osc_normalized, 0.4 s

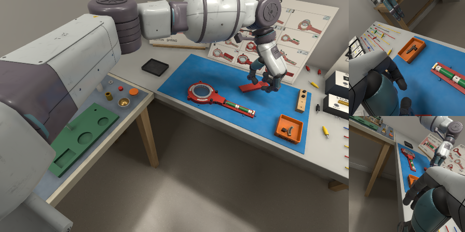R 541 -378 69, 1 19 -98, 39 90 18, 38, tips 21 29 153, 30 87 155, 6 87 154. L 787 -46 56, 7 2 -100, 37 93 4, 8, tips 24 -38 133, 26 -78 135, 9 -54 92. Base. Camera 207 34 501, 53 27 -80, 46 -89 0

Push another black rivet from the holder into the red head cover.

[0.000, 0.000, 0.000, 0.000, 0.000, 0.000, 0.36, 0.000, 0.000, 0.000, 0.000, 0.000, 0.000, 0.000, 0.000, 0.000, 0.283, -0.605, 0.003, -0.036, -0.092, 0.421, 0.87, 0.000, 0.000, 0.000, 0.000, 0.000, 0.000, 0.000, 0.000, 0.000, 0.000, 0.000, 0.000]
